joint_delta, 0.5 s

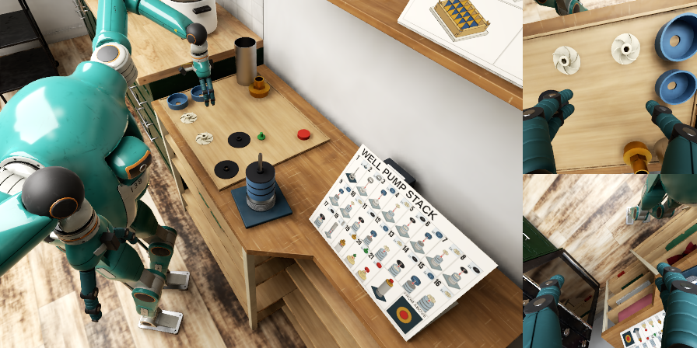R joints -14 104 61 126 -57 108 138, 254 -360 1135, 0 -1 -100, 0 100 -1, 126, tips 0 -75 146, 12 74 147, -12 74 147. L joints 100 132 -107 133 -86 69 133, 229 473 934, 2 -1 -100, -42 91 -2, 102, tips 0 60 145, 12 -59 146, -12 -59 146. Torso joints 469. Base. Camera 558 -613 1730, -7 66 -75, 99 10 -1

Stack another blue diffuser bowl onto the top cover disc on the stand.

R499501499500499499499500 L455580441355530453426501t500500500i500500500m500500500 B500500500
